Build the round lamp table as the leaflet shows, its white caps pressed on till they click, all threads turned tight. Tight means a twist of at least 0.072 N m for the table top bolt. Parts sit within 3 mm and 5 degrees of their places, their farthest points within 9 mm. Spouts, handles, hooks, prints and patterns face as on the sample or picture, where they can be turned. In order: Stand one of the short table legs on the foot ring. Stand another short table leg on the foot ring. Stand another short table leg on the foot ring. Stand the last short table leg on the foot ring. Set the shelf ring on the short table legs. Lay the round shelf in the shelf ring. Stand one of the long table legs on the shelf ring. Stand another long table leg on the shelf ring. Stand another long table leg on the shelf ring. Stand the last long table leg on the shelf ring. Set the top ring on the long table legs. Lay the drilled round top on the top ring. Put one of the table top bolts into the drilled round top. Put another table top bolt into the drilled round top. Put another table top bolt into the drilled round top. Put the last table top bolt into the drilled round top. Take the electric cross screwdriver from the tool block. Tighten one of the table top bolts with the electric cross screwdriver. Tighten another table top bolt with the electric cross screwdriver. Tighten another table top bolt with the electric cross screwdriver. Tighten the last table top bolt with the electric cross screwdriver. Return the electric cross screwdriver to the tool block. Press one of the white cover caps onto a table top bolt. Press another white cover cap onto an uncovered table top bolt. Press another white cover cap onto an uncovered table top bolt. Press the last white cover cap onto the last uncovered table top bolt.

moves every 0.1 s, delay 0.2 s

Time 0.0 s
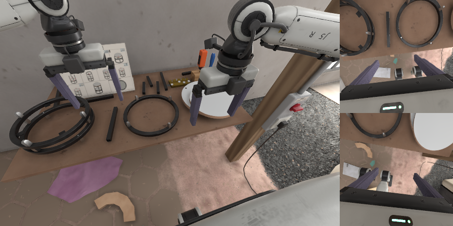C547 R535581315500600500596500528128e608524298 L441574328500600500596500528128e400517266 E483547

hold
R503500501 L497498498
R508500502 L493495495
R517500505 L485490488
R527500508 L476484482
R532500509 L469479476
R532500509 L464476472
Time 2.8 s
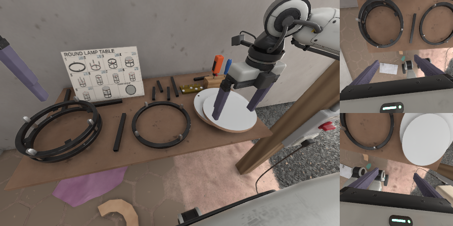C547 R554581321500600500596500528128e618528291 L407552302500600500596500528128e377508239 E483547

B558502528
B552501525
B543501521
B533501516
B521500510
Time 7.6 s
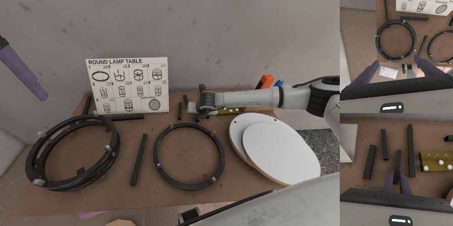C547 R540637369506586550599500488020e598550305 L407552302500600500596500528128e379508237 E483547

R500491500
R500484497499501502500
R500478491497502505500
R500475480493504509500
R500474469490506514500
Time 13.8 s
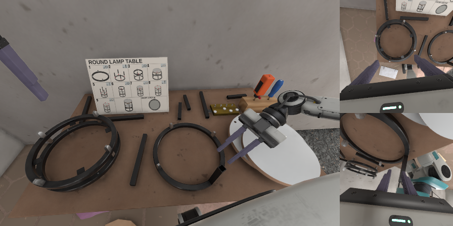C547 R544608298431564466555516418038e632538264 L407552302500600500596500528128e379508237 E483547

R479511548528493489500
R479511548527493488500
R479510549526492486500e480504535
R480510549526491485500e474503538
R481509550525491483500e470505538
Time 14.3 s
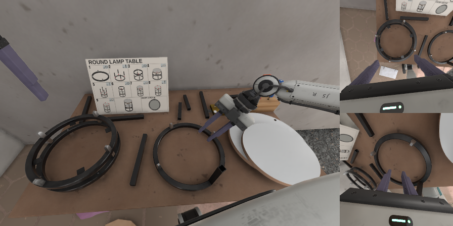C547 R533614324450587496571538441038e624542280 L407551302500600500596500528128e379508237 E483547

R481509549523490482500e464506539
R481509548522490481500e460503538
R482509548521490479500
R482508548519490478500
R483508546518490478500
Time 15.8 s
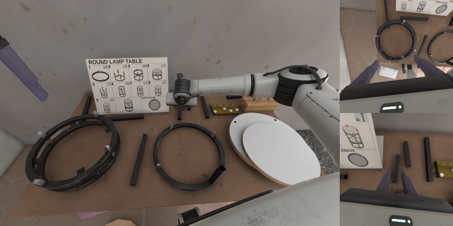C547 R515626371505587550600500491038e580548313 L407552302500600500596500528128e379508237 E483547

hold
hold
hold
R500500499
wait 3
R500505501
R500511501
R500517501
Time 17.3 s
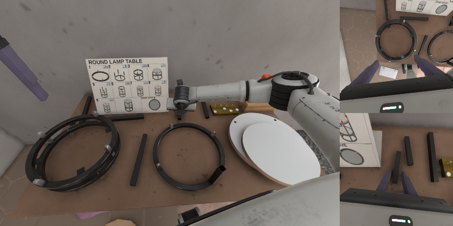C547 R515635372505587550600500490038e577552312 L407552302500600500596500528128e379508237 E483547

R500502501
hold
R500500500
hold
hold
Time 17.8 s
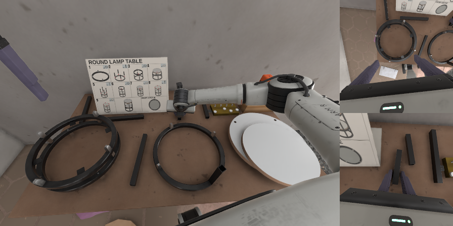C547 R515638372505587550600500491020e577553312 L407552302500600500596500528128e379508237 E483547

hold
R500496500
R500491499
R499482497499501502500
R497476492497502504500
R494471482494504509500
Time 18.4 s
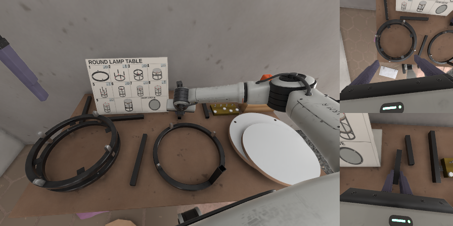C547 R515634372504587549599501490020e578551312 L407552302500600500596500528128e379508237 E483547

R490468473490506514500
R488468464485508518500
R485469458482510521500
R484472454480511521500
R484474453479511520500
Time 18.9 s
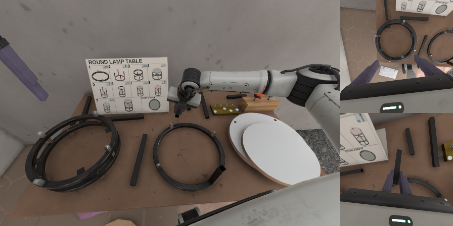C547 R509617356484594530594524475020e590546309 L407552302500600500596500528128e379508237 E483547

R484476453478511519500
R484477454477511518500
R483479454475511517500e516503490
R484481453474510516500e515503490
R484482454474510515500
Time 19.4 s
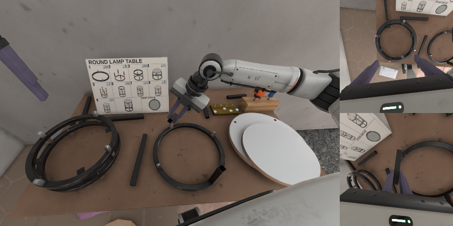C547 R501604331455589498574537443020e601546303 L407552302500600500596500528128e379508237 E483547

R484484454473509514500
R485486454472507512500
R486489455472506511500
R487492460474505509500
R489496467478504507500
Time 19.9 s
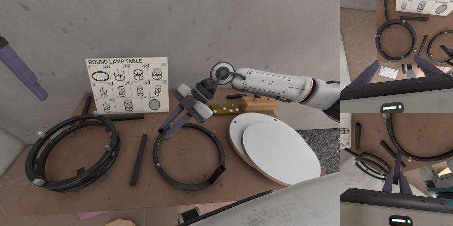C547 R492596306432566467556517419019e607552298 L407551302500600500596500528128e379508237 E483547

R493501477485503505500
R496505486491502503500
R498506494
R499505499
R500503500500499500500
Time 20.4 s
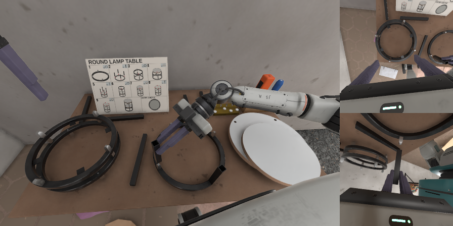C547 R489596295426550456551500414019e608557295 L407551302500600500596500528128e379508237 E483547

hold
hold
hold
R500505500
R500510500
R500515501
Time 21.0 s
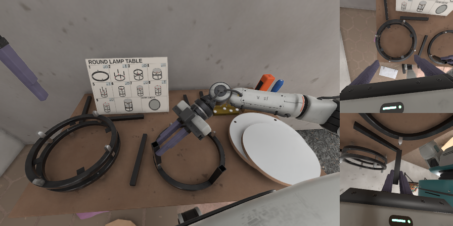C547 R489597295426550455551500414019e608558295 L407551302500600500596500528128e379508237 E483547

R500516501500501501500
R501515500
R501512500
R500512500
R500512500e497502501
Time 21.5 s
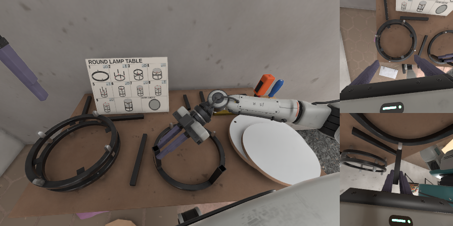C547 R489605295425550456551500414019e607561294 L407551302500600500596500528128e379508237 E483547

R501516500e497502501
R500521500
R500526499501500498500
R500527499
R500525499
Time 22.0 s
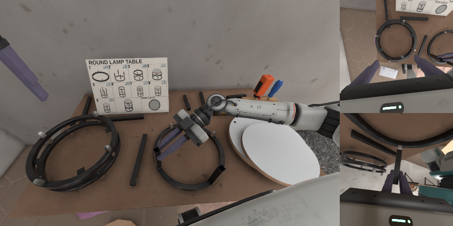C547 R489608296424548455551500414019e606563295 L407552302500600500596500528128e379508237 E483547

R500522499
hold
hold
hold
R500509499
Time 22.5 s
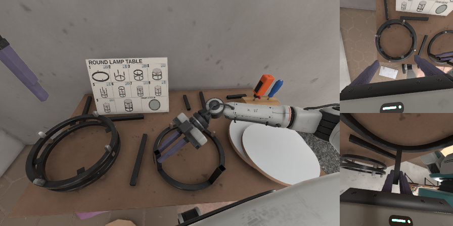C547 R489612295425548455551500414020e606564294 L407552302500600500596500528128e379508237 E483547

R500504499502500497521
R500503499
hold
hold
hold
hold
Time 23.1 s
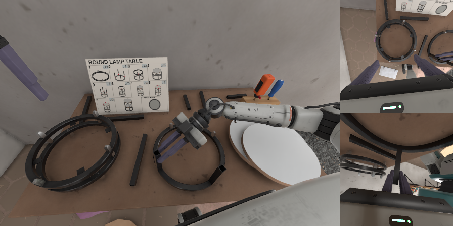C547 R489612295425549456551500414019e606563294 L407551302500600500596500528128e379508237 E483547

R500501500
R500499500500500500500
hold
R503498502
R506495504
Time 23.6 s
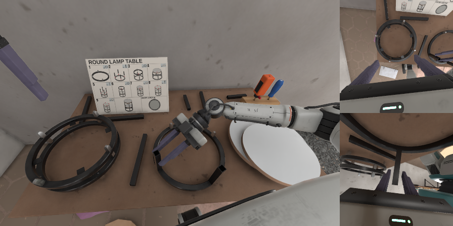C547 R489612295426550456551500414041e606563294 L407551302500600500596500528128e379508237 E483547

R511490507
R516486510501500500497
R519485516504500500500
R518486521507499499500
R516493530514497498500
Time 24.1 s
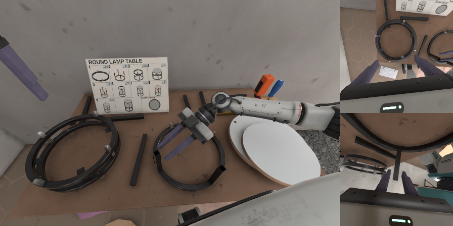C547 R496606300425551457551502414041e610559292 L407552302500600500596500528128e379508237 E483547

R515501539522496496500
R516508546527494494500
R516511550530493493500
R516513552531491492500e495489508
R517513553530490490500e493490509
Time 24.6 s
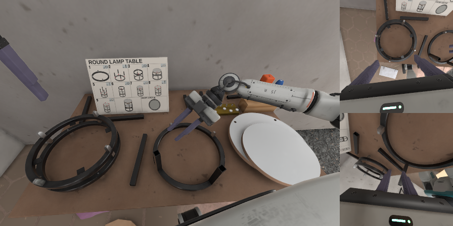C547 R505607321434571476560531426038e611554294 L407552302500600500596500528128e379508237 E483547

R518512553529490488500
R518512553529489487500
R518512553528488485500
R517511553526487484500
R518511553525487482500
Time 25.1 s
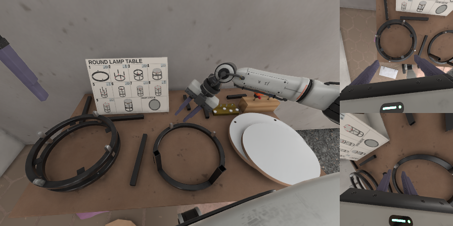C547 R514614350454588508581546464038e605551299 L407552302500600500596500528128e379508237 E483547

R519510552524487480500
R519509552522487479500
R518510550520488478500
R515511544517490480500
R512511535513492484500
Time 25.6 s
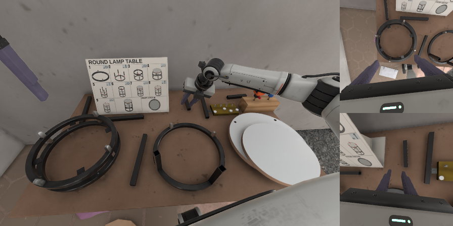C547 R525619379482590538598519502038e595550306 L407552302500600500596500528128e379508237 E483547

R508512522508494490500
R504513511505497494500
R501511505
R500507501
R500503500
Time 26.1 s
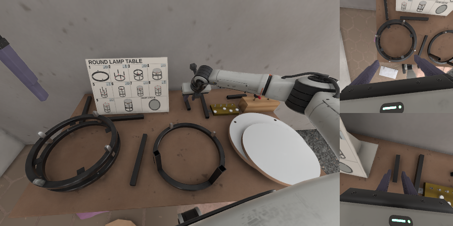C547 R528625390494586550599500513038e589552309 L407552302500600500596500528128e379508237 E483547

hold
hold
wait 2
R500505500
R500510501
R500517502
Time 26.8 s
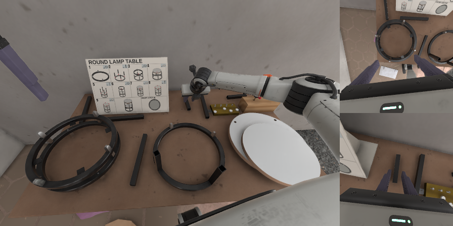C547 R528627390494586550599500513038e589553309 L407552302500600500596500528128e379508237 E483547

R499520502
R499520502
R500515502500500500500
R500510500
R500505501500500500463
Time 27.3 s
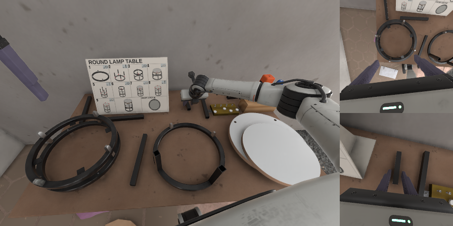C547 R528636391494587550599500513038e586557309 L407552302500600500596500528128e379508237 E483547

R500502501
R500501500
hold
hold
hold
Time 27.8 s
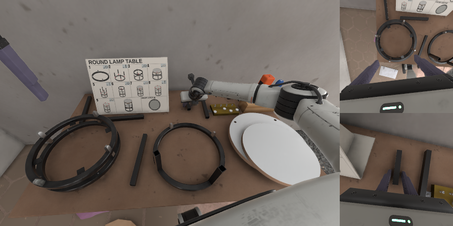C547 R528638391494587550599500513020e585557309 L407552302500600500596500528128e379508237 E483547

hold
R500496500
R500491499
R499483498499501502500
R497478496497502505500
R493476490493505510500
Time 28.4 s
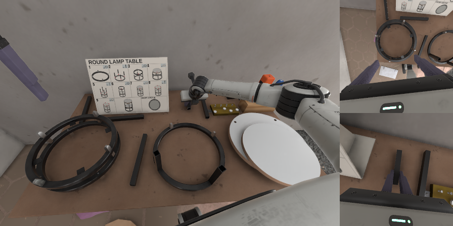C547 R528634391493587549599501512020e586556309 L407552302500600500596500528128e379508237 E483547

R489477484489508515500
R486479479484511519500
R485481476481512521500
R484482474479513521500
R484481473477513520500
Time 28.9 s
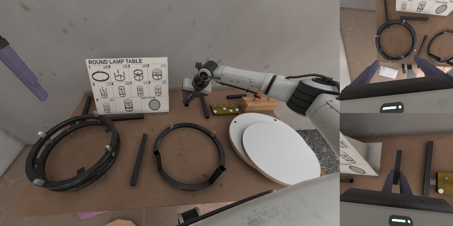C547 R522622382473591531595530492020e592552307 L407552302500600500596500528128e379508237 E483547

R483480473476513518500
R484480474475513516500
R484480474473512515500
R484479473472512514500
R484478473472511512500
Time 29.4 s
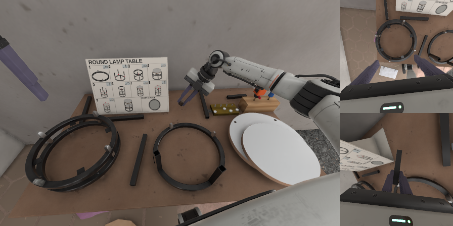C547 R513611367447585499574546451020e592553307 L407552302500600500596500528128e379508237 E483547

R485478473471510510500
R486477474470508509500e490502504
R486478474470507507500e490501504
R488481477472506505500
R490486480476504504500
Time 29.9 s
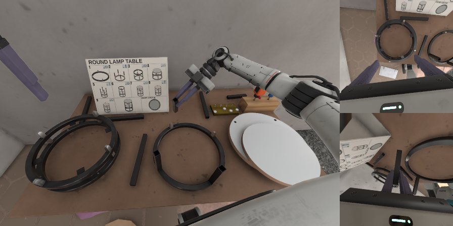C547 R505599353430564468556521420020e588555308 L407552302500600500596500528128e379508237 E483547

R493494487483503503500
R496501492490502501500
R498504496
R499504499
hold
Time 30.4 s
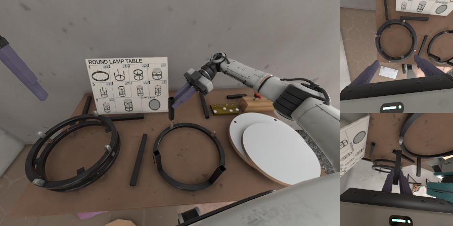C547 R502596346426550456551500414020e585557309 L407551302500600500596500528128e379508237 E483547

R501501500500500501500
hold
hold
hold
R500505501
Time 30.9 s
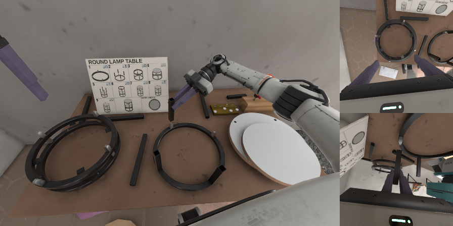C547 R502597346425550456551500414020e585558308 L407551302500600500596500528128e379508237 E483547

R500510501
R499515500
R500516500500500499500
R500515500
R500513500
R500512500
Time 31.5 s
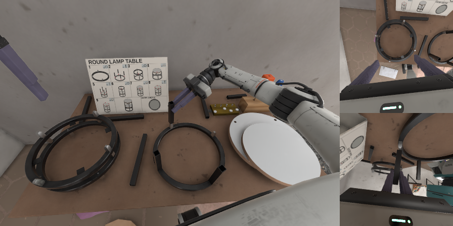C547 R502603346426550456551500414020e583561308 L407551302500600500596500528128e379508237 E483547

R500511500
R500515500
R500520500
R499526499
R499531499
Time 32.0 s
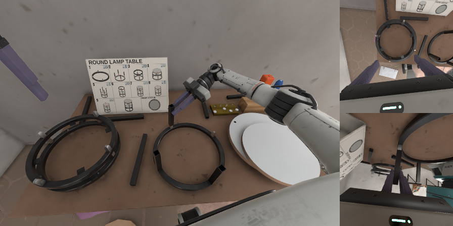C547 R502606347425548455551500414020e581562309 L407551302500600500596500528128e379508237 E483547

R499530499
R499527498
R499524498
hold
hold
